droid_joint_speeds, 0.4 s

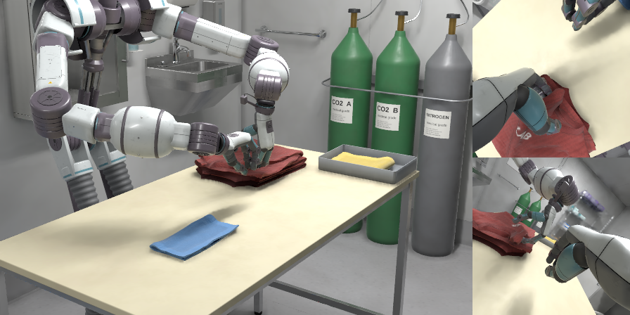R joints 69 42 -64 78 129 -54 -80, 739 -98 127, 5 49 -87, 9 86 49, 6, tips 21 44 153, 29 72 154, 6 71 155. L joints 85 33 -84 91 80 -90 57, 614 70 104, -72 1 -69, -69 1 72, 60, tips 21 -18 153, 30 -98 155, 6 -99 155. Torso joints 527. Base. Camera 1875 -1728 764, -56 78 -29, 81 58 0

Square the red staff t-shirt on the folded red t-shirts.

[0.00, 0.00, 0.00, 0.00, 0.00, 0.00, 0.00, 0.95, 0.000, 0.000, 0.000, 0.000, 0.000, 0.000, 0.000, 0.000, 0.000, 0.00, -0.03, 0.00, 0.00, 0.00, -0.01, 0.03, 0.49, 0.000, 0.000, 0.000, 0.000, 0.000, 0.000, 0.000, 0.000, 0.000, 0.000, 0.000, 0.000, 0.000]
